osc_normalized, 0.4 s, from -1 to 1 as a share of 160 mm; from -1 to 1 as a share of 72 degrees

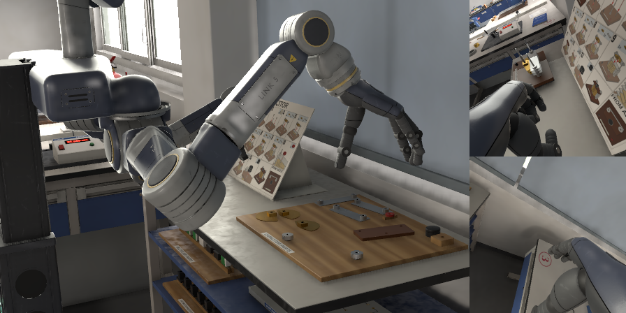R 401 -491 359, 0 0 -100, 97 -26 0, 96, tips 15 -12 123, 21 106 124, 4 106 125, -13 107 122, -28 104 102. L 561 465 131, 25 4 -97, 14 -99 -1, 19, tips 17 -23 106, 17 -71 108, 7 -43 74, -10 -40 66, -21 -39 59. Base. Camera -241 -1439 651, 37 90 -24, 92 -39 -5

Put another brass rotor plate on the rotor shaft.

[0.000, 0.000, 0.000, 0.000, 0.000, 0.000, -1.00, 0.000, 0.000, 0.000, 0.000, 0.000, 0.000, 0.000, 0.000, 0.000, 0.000, 0.000, 0.000, 0.000, 0.000, 0.000, 0.085, -0.556, -0.149, 0.003, -0.021, -0.048, 0.60, 0.000, 0.000, 0.000, 0.000, 0.000, 0.000, 0.000, 0.000, 0.000, 0.000, 0.000, 0.000, 0.000, 0.000, 0.000, 0.000, 0.000, 0.000]
